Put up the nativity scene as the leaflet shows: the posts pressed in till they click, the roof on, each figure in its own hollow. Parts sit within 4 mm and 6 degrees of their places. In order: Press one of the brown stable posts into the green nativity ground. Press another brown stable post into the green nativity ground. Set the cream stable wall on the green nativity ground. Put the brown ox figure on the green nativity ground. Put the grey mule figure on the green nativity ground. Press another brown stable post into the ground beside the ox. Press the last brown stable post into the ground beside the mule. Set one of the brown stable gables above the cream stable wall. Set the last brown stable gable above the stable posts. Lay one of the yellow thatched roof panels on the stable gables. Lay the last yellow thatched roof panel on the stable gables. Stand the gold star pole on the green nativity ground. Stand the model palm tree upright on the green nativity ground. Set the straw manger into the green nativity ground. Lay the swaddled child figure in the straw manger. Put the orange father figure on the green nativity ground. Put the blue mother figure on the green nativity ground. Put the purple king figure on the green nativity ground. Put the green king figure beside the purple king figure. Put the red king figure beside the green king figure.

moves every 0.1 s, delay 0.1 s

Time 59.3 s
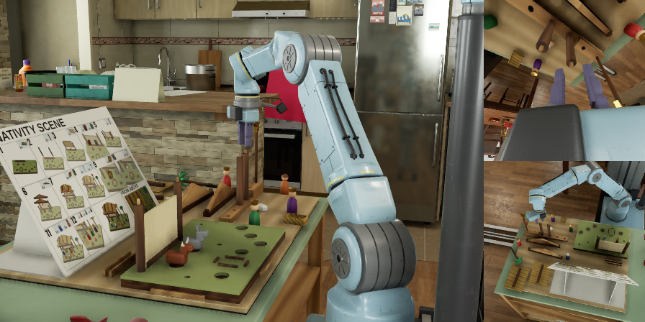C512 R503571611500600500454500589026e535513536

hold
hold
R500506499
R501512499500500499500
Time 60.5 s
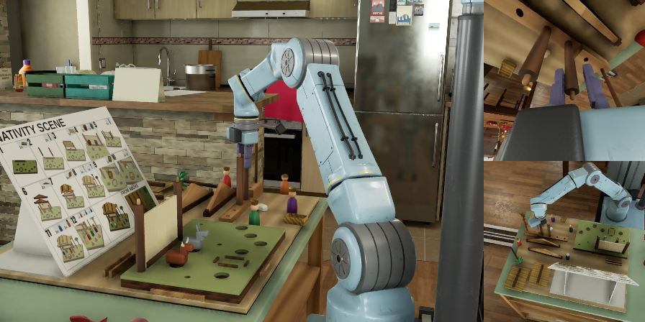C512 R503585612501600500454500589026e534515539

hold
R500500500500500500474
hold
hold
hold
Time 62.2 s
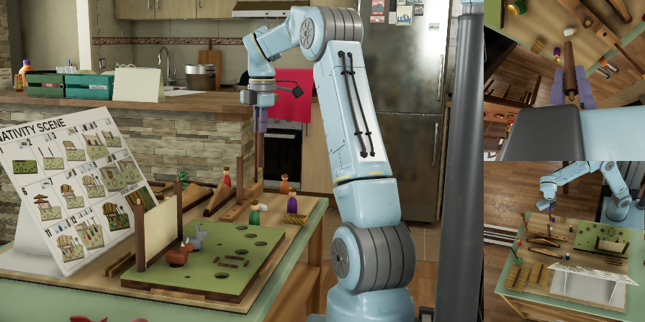C512 R512559593500600500454500589016e542499517

R492500445
R489500446
R487500446
R486500446
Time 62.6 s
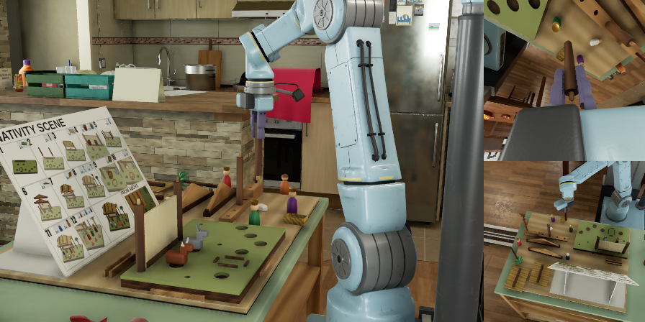C512 R510559569501600500453500589016e545491497

R485500447
R483500448
R482500449
R482500449
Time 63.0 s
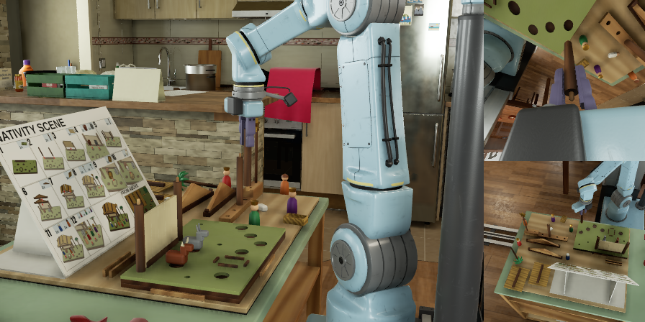C512 R502559542501600500453500589016e550488478

R481499448
R480499449
R479500449
R479500450e504501483
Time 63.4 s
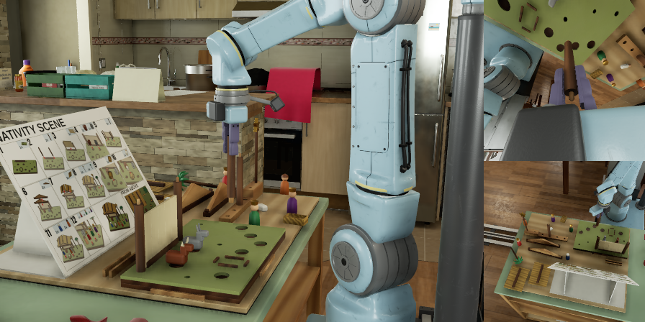C512 R493559519501600500453500588016e554488468

R478502449
R479509452
R480517454
R481527457
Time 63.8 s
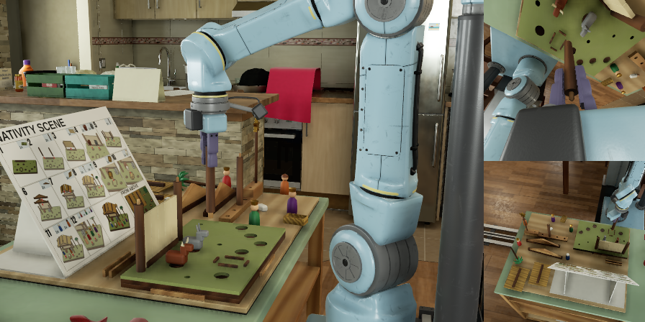C512 R485560500501600500453500589016e555488464

R483533464499500501500
R488534474
R492528483
R496517492
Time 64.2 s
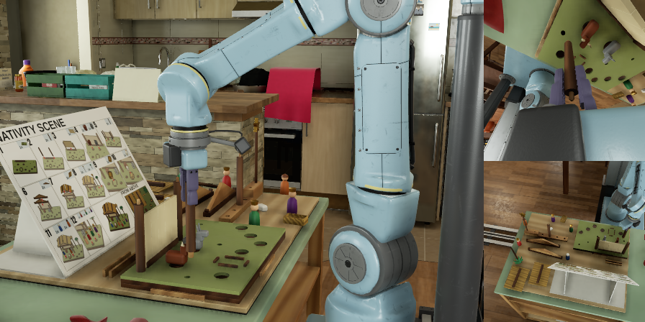C512 R478575483501600500453501588016e549488470

R498508498
R500503500
hold
hold
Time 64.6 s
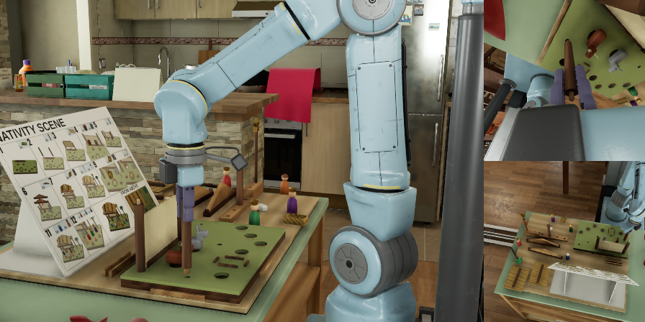C512 R477579482500600499453501588016e548488471

hold
R500501500500500499500
R500503499501500499500
R500504499
R501504500
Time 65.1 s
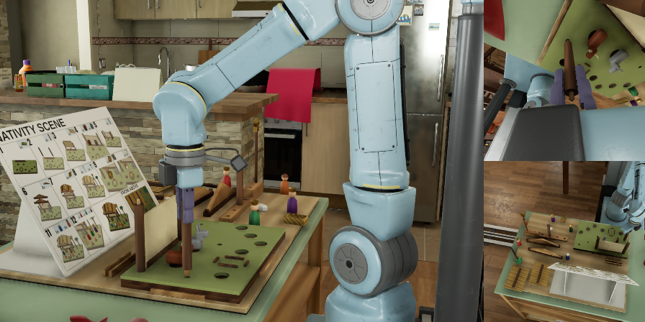C512 R477580482501600500453500588016e547488472

R500505500
R500507500
R500508500
R500509500
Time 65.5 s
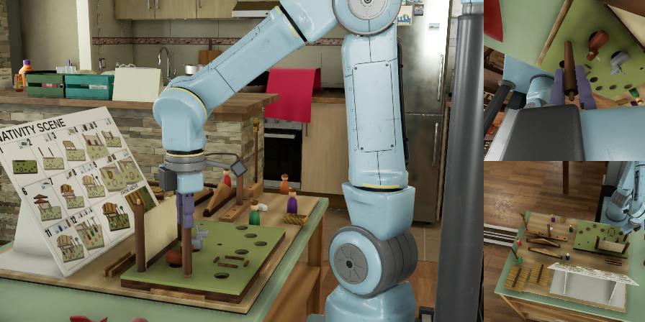C512 R477582482501600500453500589016e546488473

R500509500
R500510500
R500511500
R500508501
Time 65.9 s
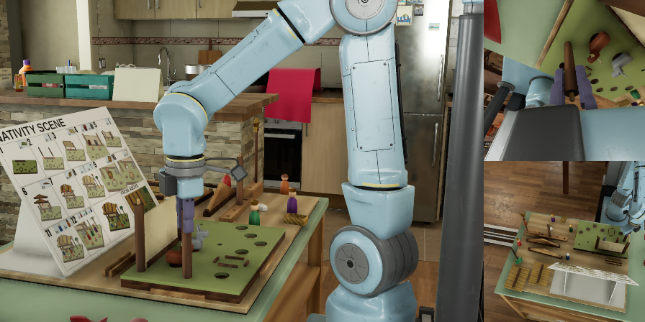C512 R477584481501600500453500589017e545488474

R501504501
R501500501
R501497500
R501494500
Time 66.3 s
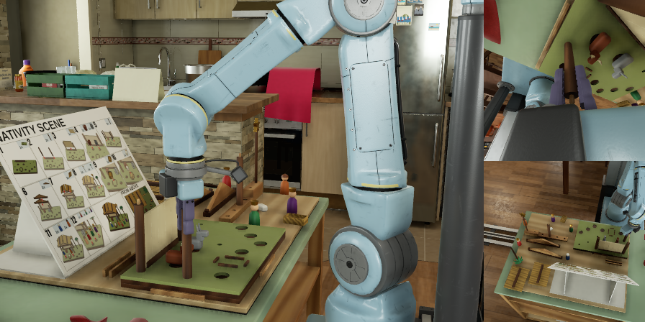C512 R477584482501600500453500588016e545489474

R500494500
hold
hold
hold
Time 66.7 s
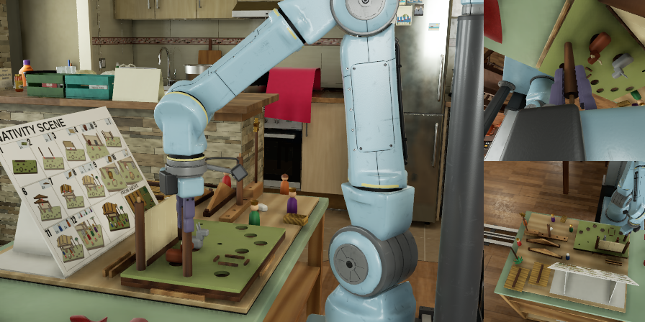C512 R477583482501600499454501589016e546489474

R500498500
R500499500501500499510
hold
R501499501
hold
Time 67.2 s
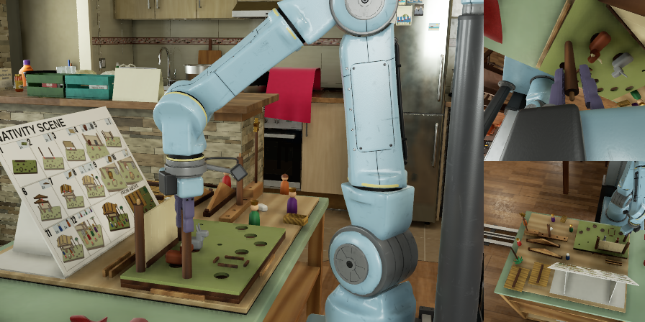C512 R477583481501600500453501589025e545488474

hold
R501500499
R501498498
R501494498
R500489499
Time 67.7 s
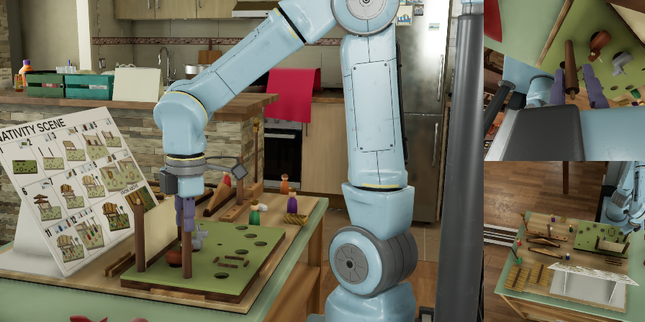C512 R478582481502600500454500589026e546488473

R500478500
R501469503
R503472511500501500500
R504482522500502500500
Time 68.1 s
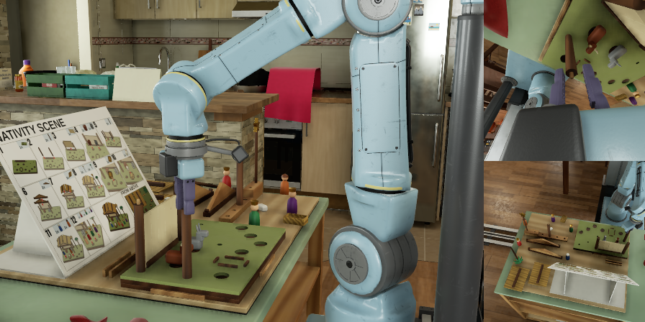C512 R478571482501600500454500589026e551488468

R506491536500502500500
R508497546500503500500
R509500551500503500500
R510500553500503500500
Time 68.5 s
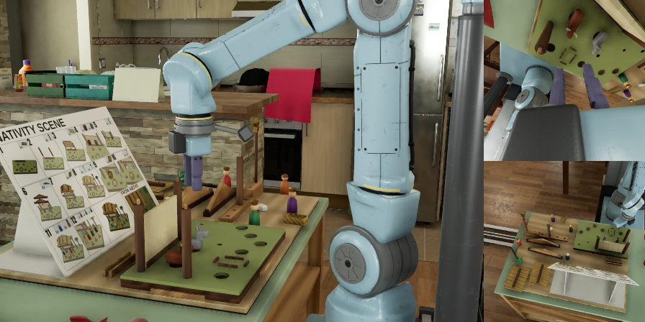C512 R481568499501600500457500591026e550488470

R510500553500503500500
R509500553500503500500
R510501553500503500500
R510500553501504500500
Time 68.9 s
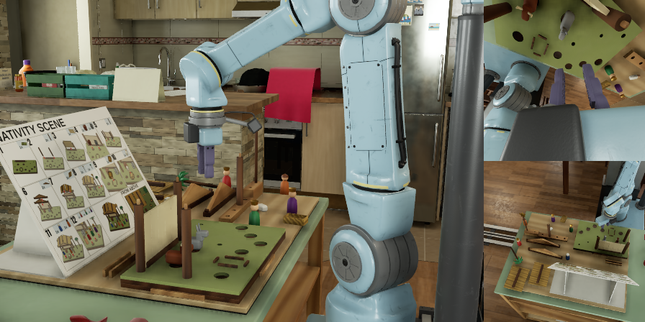C512 R485568522501600499462501592026e546489480

R509500552501504500500
R509500553500503500500
R510500554500503500500e494506534
R510500552501504500500
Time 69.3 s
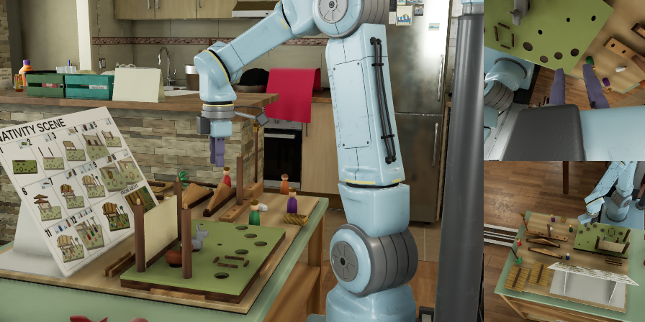C512 R489568543501600499466501594026e543490489

R510500552501504500500
R509501552500503500500
R509501553500503500500
R509500552500503500500
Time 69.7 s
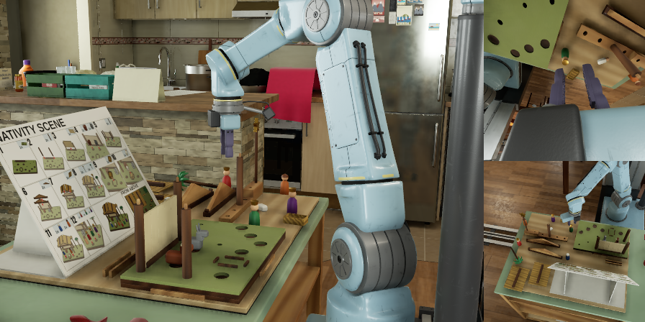C512 R494568570501600499472501596026e540496509

R509500551500503500500
R510502550501503500500
R508503542501503500500
R505505532500502500500
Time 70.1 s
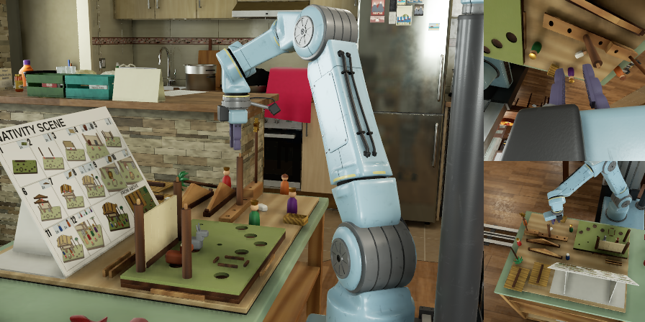C512 R498568592501600500476501597026e538503524

R503508519
R502509509501501500500
hold
R500502500
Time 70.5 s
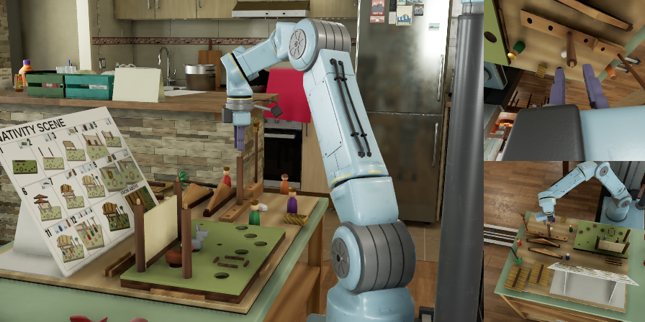C512 R499571599501600500478501598026e537506529

hold
hold
R499505500500500501500
R499512500
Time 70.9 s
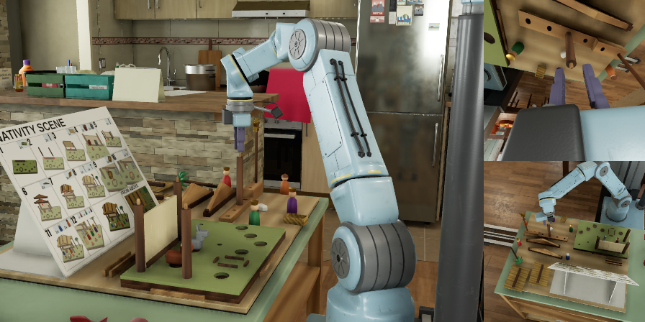C512 R499572599501600500478500598026e537506529

R500519500
R500522500
R500522501
R500518501
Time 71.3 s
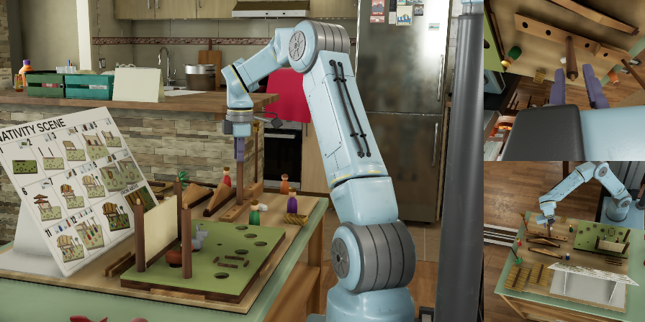C512 R499579599500600500478500598026e537507530

R500512501
R500506501
R499502501
hold
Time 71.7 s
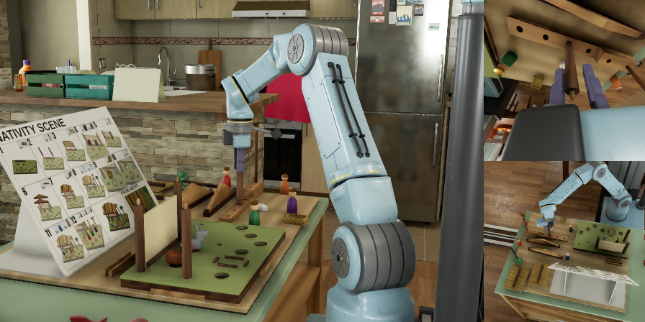C512 R499585600500600500478500598026e536509532

hold
R500500500499500500474
hold
hold
